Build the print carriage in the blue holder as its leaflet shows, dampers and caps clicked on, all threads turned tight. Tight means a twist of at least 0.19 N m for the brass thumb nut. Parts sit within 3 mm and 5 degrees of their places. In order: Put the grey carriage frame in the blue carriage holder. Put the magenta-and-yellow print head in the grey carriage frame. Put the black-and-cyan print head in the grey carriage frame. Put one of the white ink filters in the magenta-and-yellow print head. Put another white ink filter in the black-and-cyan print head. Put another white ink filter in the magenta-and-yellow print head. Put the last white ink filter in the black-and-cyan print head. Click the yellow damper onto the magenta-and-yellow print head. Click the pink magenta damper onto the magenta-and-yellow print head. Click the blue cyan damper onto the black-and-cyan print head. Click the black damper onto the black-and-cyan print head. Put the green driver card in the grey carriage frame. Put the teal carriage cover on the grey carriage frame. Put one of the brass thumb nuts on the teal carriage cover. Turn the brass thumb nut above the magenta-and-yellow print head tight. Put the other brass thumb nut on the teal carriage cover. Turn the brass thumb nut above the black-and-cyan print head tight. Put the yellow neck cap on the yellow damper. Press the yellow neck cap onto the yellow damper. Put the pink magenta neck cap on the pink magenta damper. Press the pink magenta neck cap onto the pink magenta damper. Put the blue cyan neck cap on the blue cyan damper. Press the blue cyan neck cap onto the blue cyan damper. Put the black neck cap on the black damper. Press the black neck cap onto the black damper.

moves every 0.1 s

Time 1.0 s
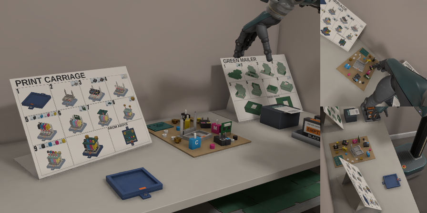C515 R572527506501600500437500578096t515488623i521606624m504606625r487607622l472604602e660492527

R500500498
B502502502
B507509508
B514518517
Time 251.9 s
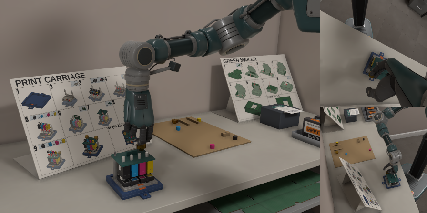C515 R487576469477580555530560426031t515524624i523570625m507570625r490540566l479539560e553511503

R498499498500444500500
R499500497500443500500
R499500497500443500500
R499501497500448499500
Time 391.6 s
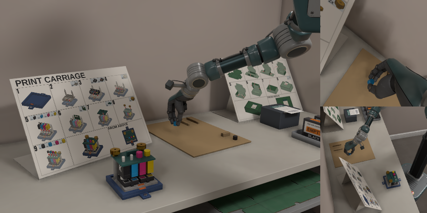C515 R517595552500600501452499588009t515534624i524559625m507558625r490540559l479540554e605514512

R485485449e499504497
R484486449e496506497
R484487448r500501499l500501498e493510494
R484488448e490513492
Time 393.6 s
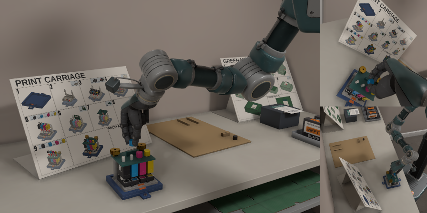C515 R483576451499600500452500588009t515534624i524559625m507558625r490542556l478542551e564539476

R499511492
R500507497
hold
hold
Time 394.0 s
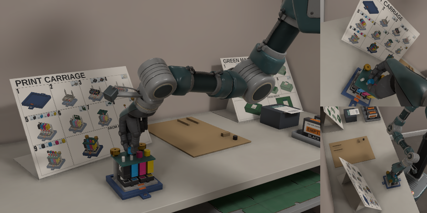C515 R483579450499600500452500588009t515534624i524559625m507558625r490542556l478542551e564540474

hold
R501500499
R501501500
R501502500
R501503500
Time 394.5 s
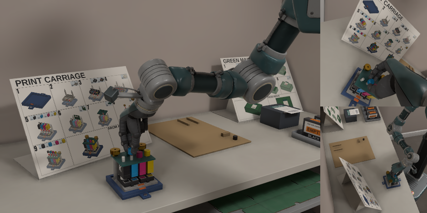C515 R483580450499600500452500588009t515534624i524559625m507558625r490542556l478542551e565540474

R501503499
R500503499
R500503498
R500503498
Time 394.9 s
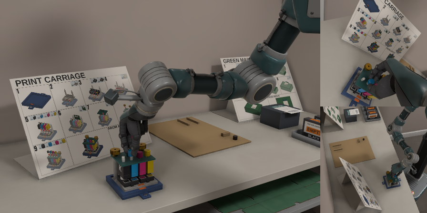C515 R483582450499600500452500588009t515534624i524559625m507558625r490542556l478542551e565540474

hold
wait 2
R501501499
R501503499
R501503499
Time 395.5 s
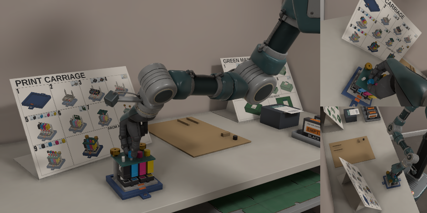C515 R483583450499600500452500588009t515534624i524559625m507558625r490542556l478542551e565541474

R500502499
hold
hold
Rt501508498i499496499m499497499r500501500
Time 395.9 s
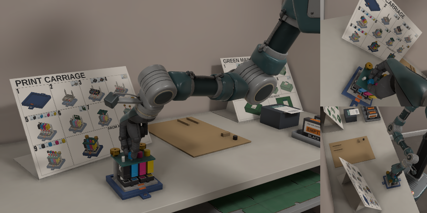C515 R483583450499600500452500588009t515534624i524559625m507557625r490542556l478542551e565541474

Rt500503500i500499500m500499500
Rt500499500i500501500m500501500r500499500
R501500499t500499500i500501500r500499500
Rt500498500i500502500m500502500
